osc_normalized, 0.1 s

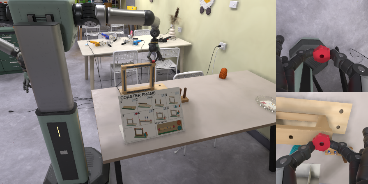R 388 -680 1041, 0 1 -100, 37 -93 0, 22, tips 0 -21 144, 23 82 144, 0 19 145, -23 85 143. L 304 296 886, 21 -2 -98, 70 -70 16, 25, tips 0 23 144, 23 -78 145, 0 -20 146, -23 -78 145. Base. Camera -1122 -410 1594, 87 -8 -49, -9 -100 1

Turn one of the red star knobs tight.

[0.000, 0.000, 0.000, 0.000, 0.000, 0.000, 0.63, 0.000, -0.031, 0.006, 0.000, 0.000, 0.000, 0.000, 0.050, 0.013, 0.000, -0.006, 0.006, 0.000, 0.000, 0.000, 0.000, 0.000, 0.000, 0.83, 0.000, 0.000, 0.000, 0.000, 0.000, 0.000, 0.000, 0.000, 0.000, 0.000, 0.000, 0.000, 0.000, 0.000, 0.000]
